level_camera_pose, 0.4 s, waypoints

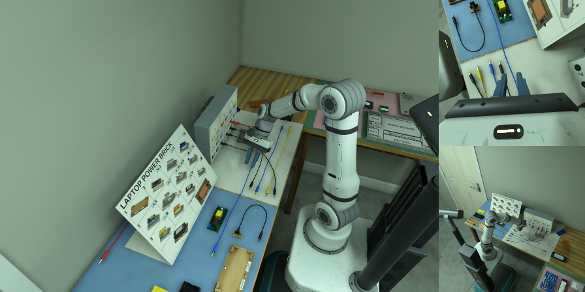R 119 876 834, -30 87 -39, -80 0 60, 20. Base. Camera 965, -1 68 73, 100 1 0
R530719458470587461420500560020 B500500500

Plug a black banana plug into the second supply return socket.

R533729451481587454408500538020
